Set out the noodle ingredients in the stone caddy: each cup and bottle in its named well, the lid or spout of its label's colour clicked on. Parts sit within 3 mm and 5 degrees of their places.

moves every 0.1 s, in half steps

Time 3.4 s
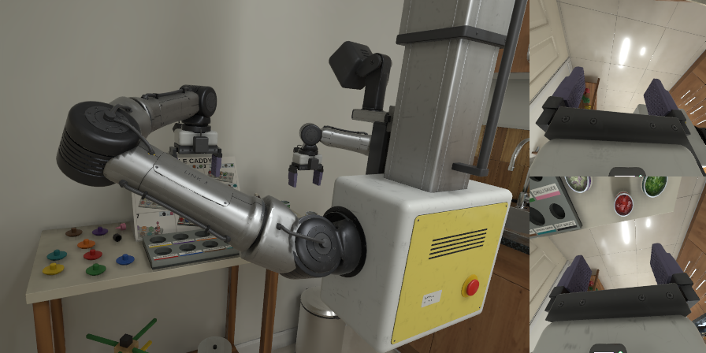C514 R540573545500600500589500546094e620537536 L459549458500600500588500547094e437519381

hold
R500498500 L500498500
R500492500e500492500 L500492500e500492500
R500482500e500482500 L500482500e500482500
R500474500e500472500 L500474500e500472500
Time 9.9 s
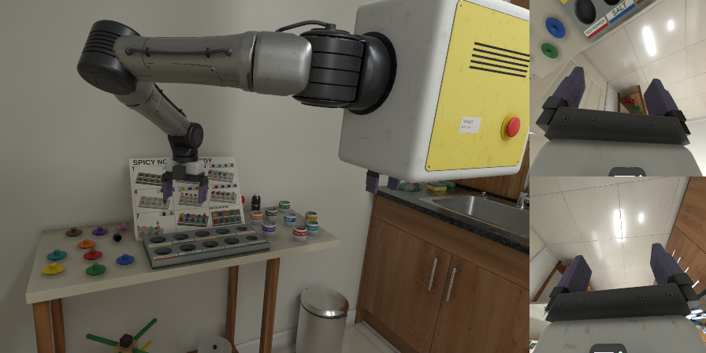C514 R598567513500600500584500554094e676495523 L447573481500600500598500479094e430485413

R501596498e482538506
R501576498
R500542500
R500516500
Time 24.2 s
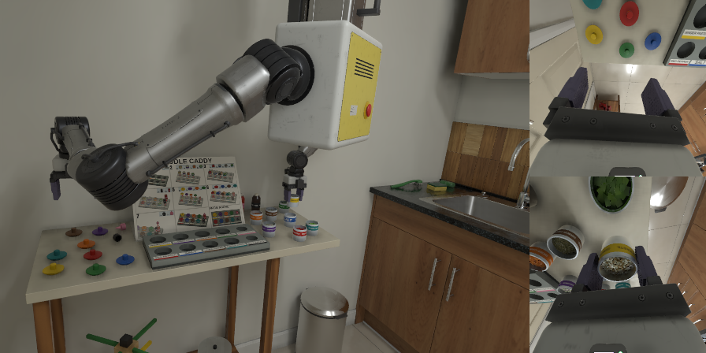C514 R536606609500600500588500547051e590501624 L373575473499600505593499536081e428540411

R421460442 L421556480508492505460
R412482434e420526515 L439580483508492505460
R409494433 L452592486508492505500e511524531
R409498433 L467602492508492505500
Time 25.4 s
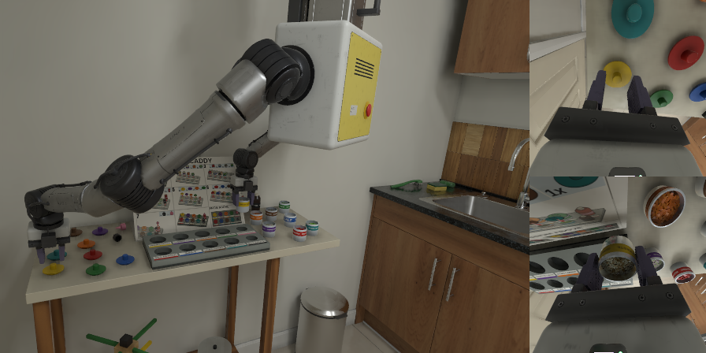C514 R482603567500600500589500547051e537520619 L357619469492598515588500547036e431548428

R411498432e402518456
R410498435
R412500434
R412500434
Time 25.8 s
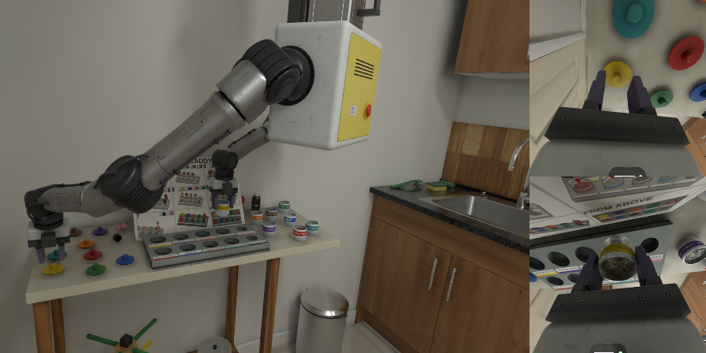C514 R464603553500600500589500547051e518524609 L357619469492598515588500547036e431548428

R411500432e416512433
R410498435
R410498435
R412500434
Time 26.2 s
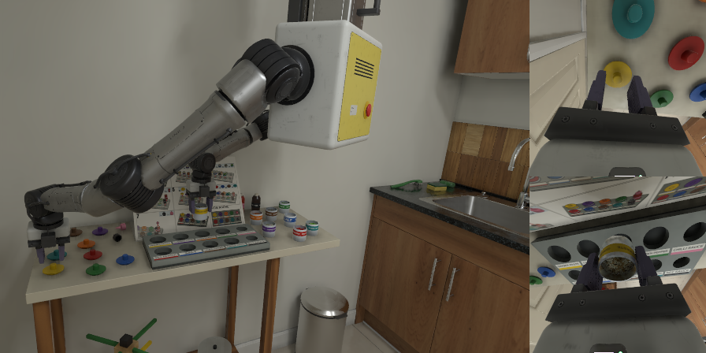C514 R445603539500600500589500547051e502527595 L357619469492599515588500547036e431548428

R411500432e430506413
R411500432500498500500e433502407 L500500500
R412500434e439502401
R415514434e448508392
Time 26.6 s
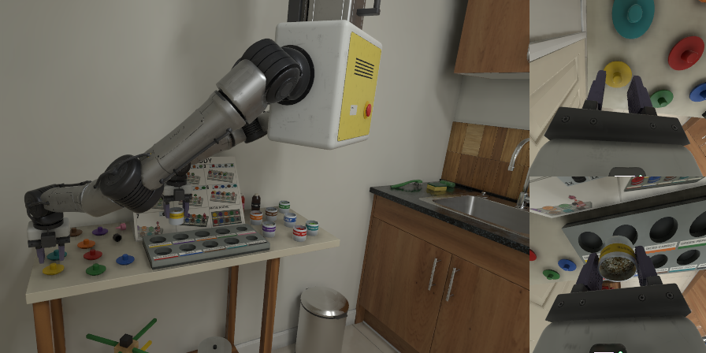C514 R427604525501600500588500547051e488528575 L357619469492599515588500547036e431548428

R420528440e458514381
R444544456e472520393
R468550477
R490540494
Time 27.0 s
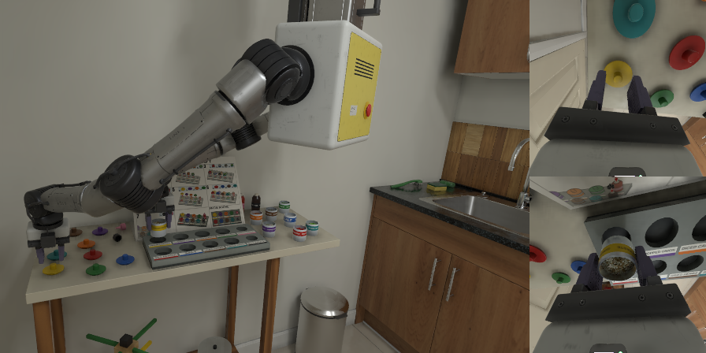C514 R417612517501600500588500547051e482531554 L357619469492599515588500547036e431548428

hold
hold
hold
R498500501
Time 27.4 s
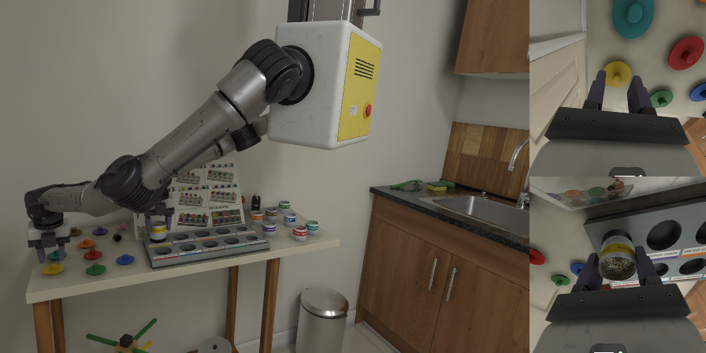C514 R417613517500600500588500547051e483532552 L357619469492598515588500547036e431548428

L500502500
R498510501 L500512500
R498520504 L501522502
R499530503 L501530502
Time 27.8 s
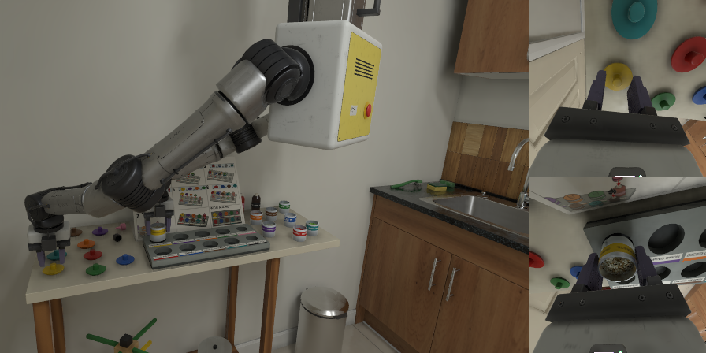C514 R417616518500600500588500547051e483533550 L357622469492598515588500547036e431548430

R500532500 L499528503500500500472
R499526498 L500520500
R498516501500500500511 L500512500
hold
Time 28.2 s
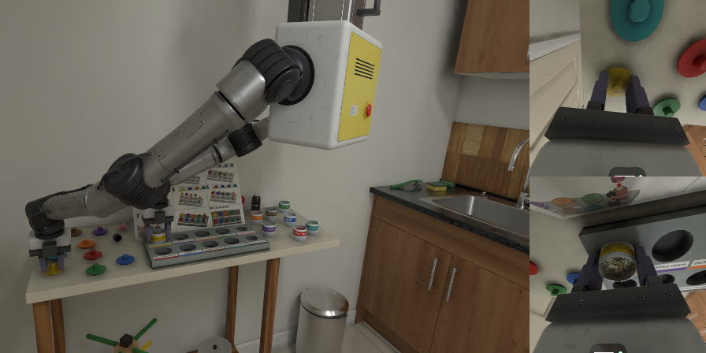C514 R416621517500600500588500547051e483536544 L357626469492599515588500547025e431548434

hold
hold
hold
hold
R502470499 L505470504
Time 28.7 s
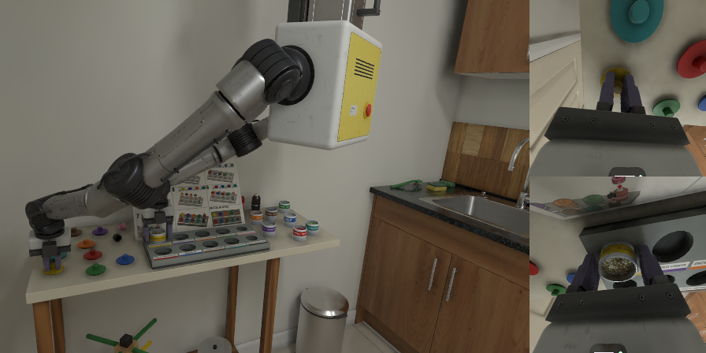C514 R416621518500600500588500547062e483536544 L357626470492599515588500547014e430548434

R510440501500502500506 L513440511
R535432512500504500500 L530426524
R568448520500508500500e521478618 L549434540
R595470527500510500500e534486617 L573452557
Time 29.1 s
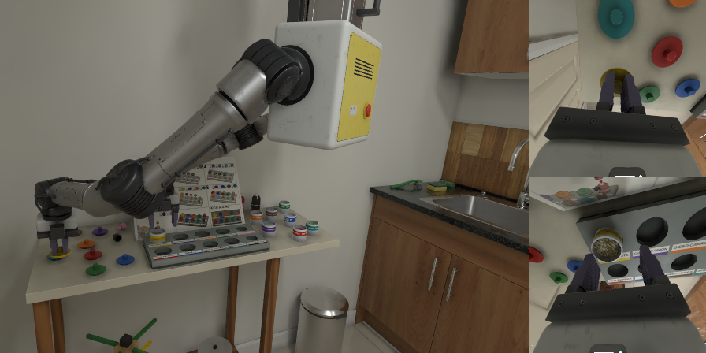C514 R423609519500600500589500545068e485531563 L363613474491598515588501547014e434550424

R608488529500512500500e546498605 L584472567
R612500529499514498500e555508593 L588488571
R615502530501514497500e558508582 L591496572
R613502531499514498500e561508575 L590500574
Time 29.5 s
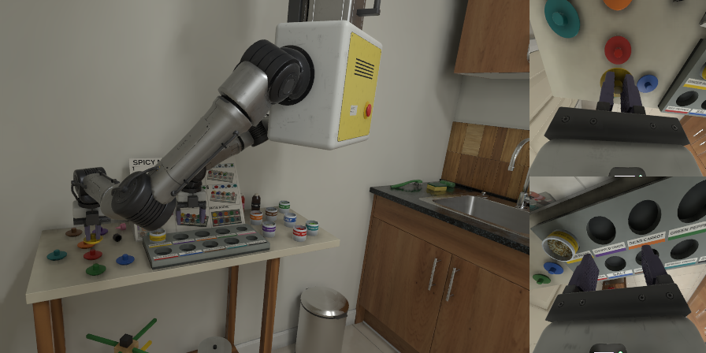C514 R445607526499600500593500537068e495532583 L380609488491599515588501547014e440556422

R612502529499514498500 L590500574
R612502529499514498500 L589500573
R611500530500514500500 L588500571
R611502530500514500500e572506555 L587500572
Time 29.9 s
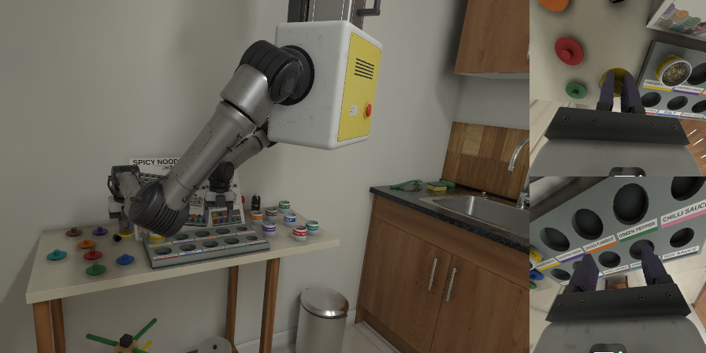C514 R465607531500600500596500528068e509534597 L396609502492598515588500547014e446562428

R611502530502514499500e572502551 L588500574
R608500529502514499500e574502547 L578500565502502499500
R610502528499514498500e582504544 L563500551
R610502528499514498500e587502541 L538500529
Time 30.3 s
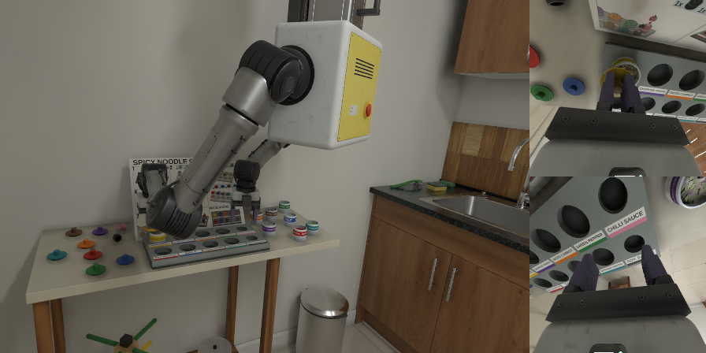C514 R490608538499600500598501517068e525534607 L414609517492598516589500546014e452566435

R611502530500514500500e590500538 L517500513
R608500529500512500500
R610500528500512500500
R611500530502514499500e622500521
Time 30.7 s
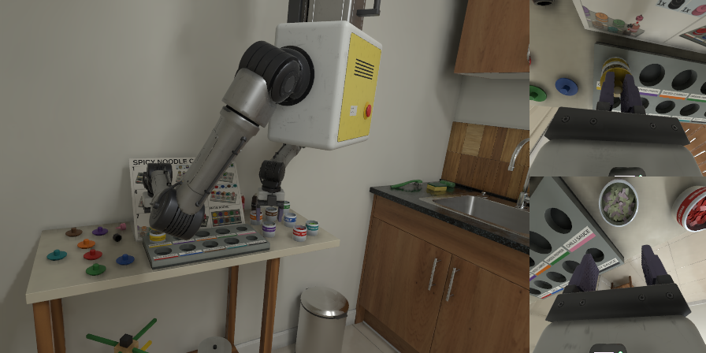C514 R510608544499600500600501509068e545534615 L416609519492598516589500546014e453566437

R611502530502514499500
R611502530500514500500
R606502530500512500500e625474507
R580520522500510500500
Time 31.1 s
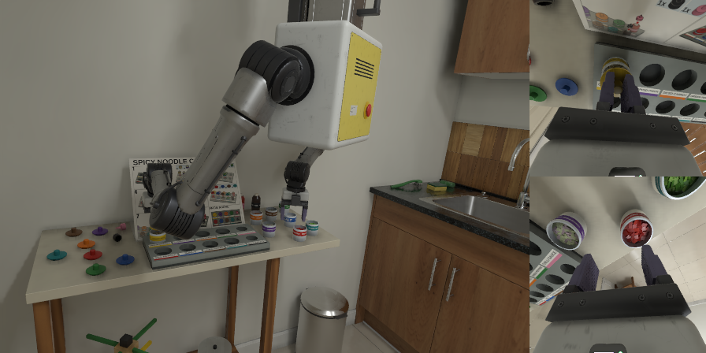C514 R535608551499600500600501498068e571530618 L416609519492598516589499546014e453566437

R547542512
R514538504
R501518502
hold
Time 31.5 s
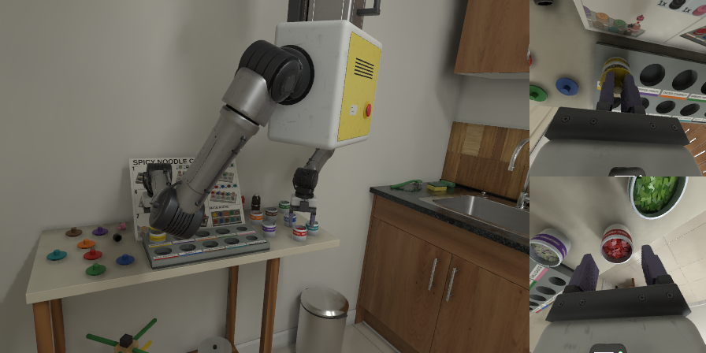C514 R541614552499600500600501496068e577531616 L416609518492598516589500546014e453566437

hold
hold
hold
R499514503499500498500 L497510499
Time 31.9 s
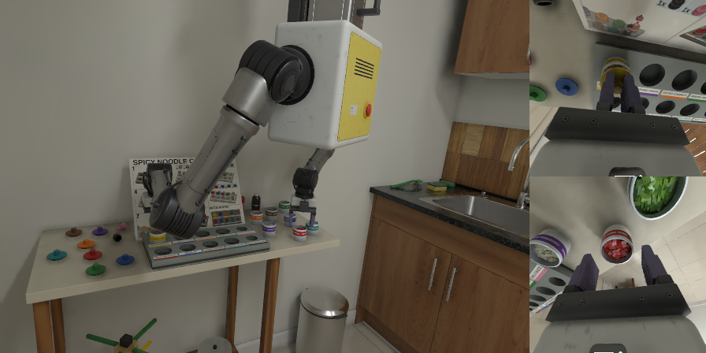C514 R541614553499600500600501496068e577531616 L416609519492598516589500546014e453566437

R499528505 L497520499498500501500
R499538505 L497526499
R501538502499500498480 L500526500
R500528500 L500526500
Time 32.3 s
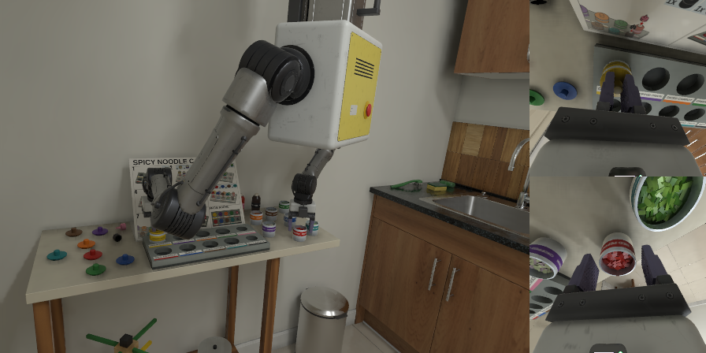C514 R541621553500600500600500496068e575533615 L416613519492599515589500546014e454566437

R500514500500500500500 L499524498
R501504502 L499526498
L499524498
L499512498
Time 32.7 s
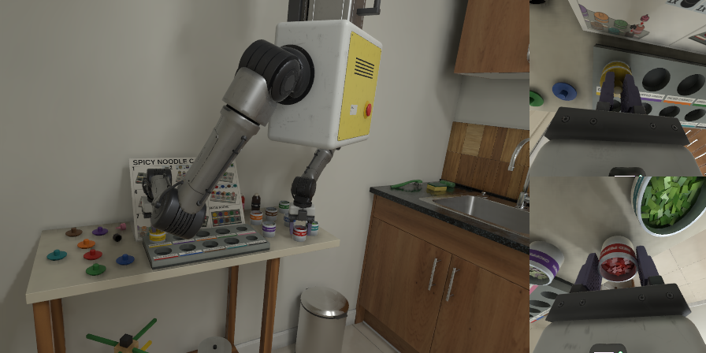C514 R541623553500600500600500496052e575534614 L416613519492599515589500546014e454566437

L499502498
L500494500
R500500500500500500496 L500488500
hold
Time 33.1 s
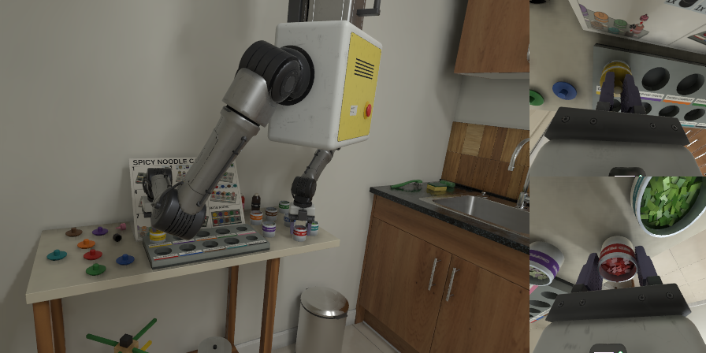C514 R541623553500600500600500496051e575534615 L416613519492599515589500546014e454567437

hold
hold
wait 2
R487472494500498500500e488492507 L500506500
R471448487500496500500e477490509 L500510500500500500522
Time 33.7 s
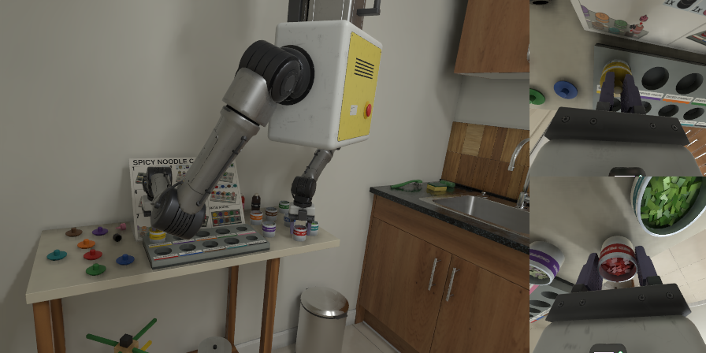C514 R541621553500600500600500496051e574534615 L416612518492599515589500546014e454566437

R440448473500492500500e450508502 L500508500
R417466461500490500500e422528490
R400482452500488500500e402538479
R396492450500486500500e397538471
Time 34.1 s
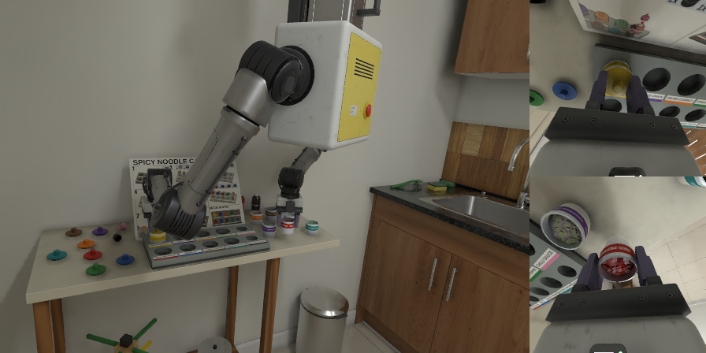C514 R525613546500600500600500503051e560538614 L416613518492599515589500546036e454567437

R397500452500486500500e395534464
R397500452500486500500e398528461 L496498498
R397500452500486500500e401520459 L485480490
R397500452498486501500e405516454 L467462480
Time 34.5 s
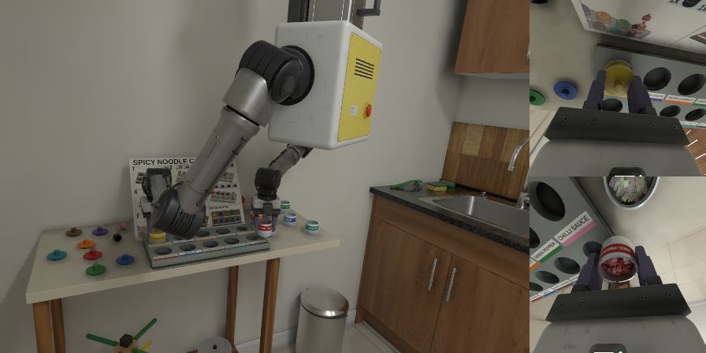C514 R504613535501600500599499513051e539544605 L415612518492599515589500546036e453566437

R395500453499488503500e409510452 L440466466496498498500
R397500452501488502500e411508448 L419482453492498495500
R397498452500486500500e414504444 L407494446490500494500
R397498452500486500500e417500442 L405500442490500494500
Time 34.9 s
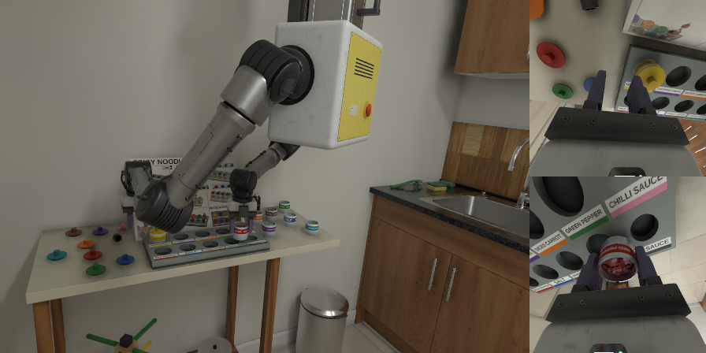C514 R483613525501600500597499523051e521546594 L400607509494599511588500547036e445561434

R397498452498486501500e420496440 L408504443491500496500
R399500451498486501500e425494435 L409508445491500496500
R399500451500486500500e429492431 L414524449491500496500
R397498452501488502500e433490426 L421540454491498496500
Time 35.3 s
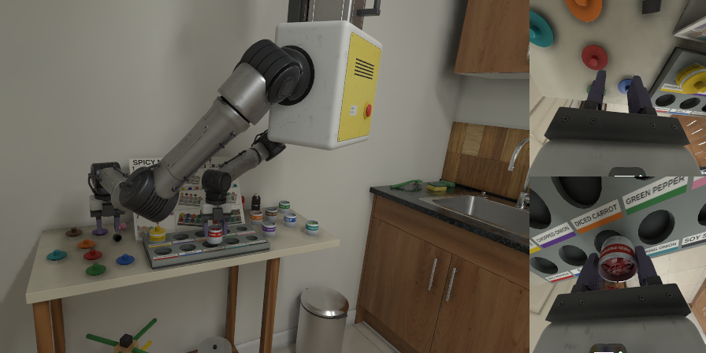C514 R462613515501600500595499532051e505545581 L381610497498600504588500547036e437555435

R398498453499488503500e435486422 L448554468492500495500
R398498453499486503500 L474556483
R400500452500486500500 L492540495497500499500
R403500453500488500500
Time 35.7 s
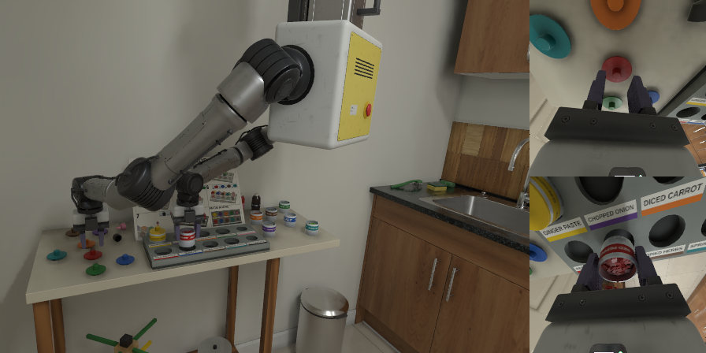C514 R441613505500600500591500541051e492542563 L374620493501600501588499547036e434552442

R415500458501488502500
R432498468501490502500
R462500483
hold
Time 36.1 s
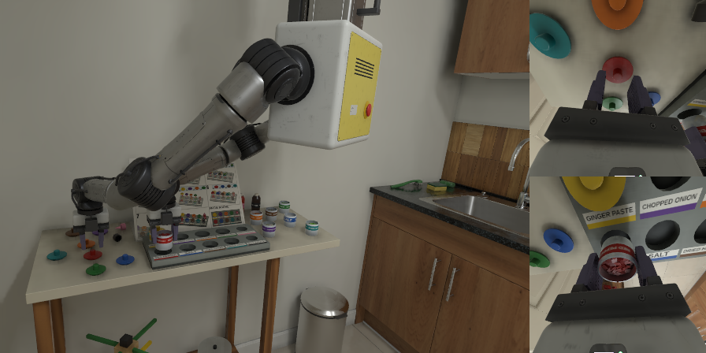C514 R427613498500600500588500547051e486539547 L374620492500600500588500547036e434552442

hold
R501500502
R500502500 L498502501
R500512500 L498512501
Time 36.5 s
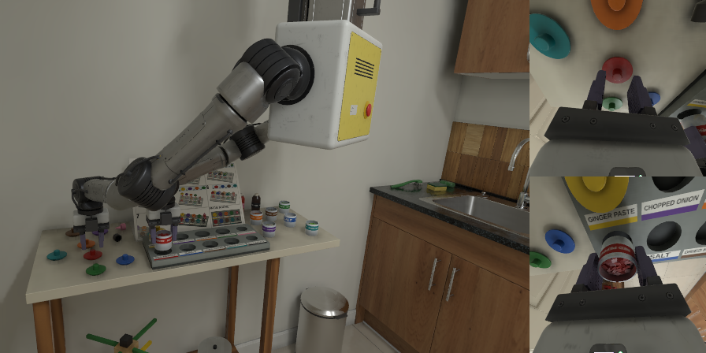C514 R427613498500600500588500547051e486539547 L374620492500600500588500547036e434552442

R500522500498500501500 L498522504500502500500
R500532500 L498530501
R500534500 L498530501501500502472
R500526500 L500522500
